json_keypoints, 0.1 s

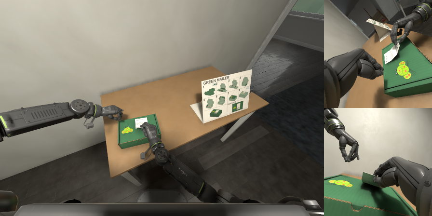R 458 113 119, 62 60 -51, 65 -3 76, 0, tips 13 36 103, 20 43 104, 4 44 105, -9 36 47, -18 35 42. L 495 246 152, 11 -20 -97, -48 85 -23, 0, tips 12 -34 104, 18 -41 105, 4 -41 105, -11 -42 102, -24 -75 92. Base. Head 0 49. Camera 132 2 662, 66 0 -75, 0 -100 0
{"right": {"points": [383.8, 41.8, 180.6, 451.4, 113.8, 111.6, 464.5, 113.2, 126.8], "thumb": [12.8, 36.1, 103.5], "index": [19.8, 42.9, 104.1], "middle": [4.4, 44.1, 105.2], "ring": [-8.8, 35.8, 46.7], "little": [-18.4, 35.4, 42.2]}, "left": {"points": [481.8, 270.0, 268.5, 490.2, 254.9, 149.3, 499.9, 238.0, 153.8], "thumb": [11.9, -34.1, 104.3], "index": [17.7, -41.2, 105.1], "middle": [3.7, -41.2, 105.0], "ring": [-10.6, -41.6, 101.8], "little": [-23.6, -75.0, 91.7]}, "base": [0.0, 0.0, 0.000], "head": [0.000, 0.851]}

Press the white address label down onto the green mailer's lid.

{"right": {"points": [377.2, 40.6, 172.4, 443.3, 111.8, 101.4, 456.7, 111.4, 116.3], "thumb": [15.1, 56.6, 93.3], "index": [16.7, 31.1, 98.7], "middle": [4.7, 35.5, 100.8], "ring": [-8.5, 35.6, 47.0], "little": [-17.8, 34.7, 42.8]}, "left": {"points": [513.8, 252.7, 259.3, 520.1, 238.9, 139.8, 528.6, 220.7, 144.2], "thumb": [12.9, -39.3, 102.3], "index": [17.6, -39.7, 104.6], "middle": [3.5, -40.5, 104.8], "ring": [-10.7, -42.9, 102.1], "little": [-23.1, -75.1, 92.0]}, "base": [-0.1, -0.1, 0.000], "head": [-0.001, 0.851]}
